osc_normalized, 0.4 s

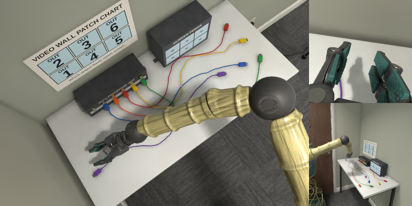R 774 237 91, 16 81 -57, 98 -18 2, 46. Base. Camera 478 51 1185, 31 -11 -94, -54 -84 -8

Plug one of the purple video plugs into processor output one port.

[-0.176, 0.155, -0.068, -0.022, 0.021, 0.372, 0.18, 0.000, 0.000, 0.000]
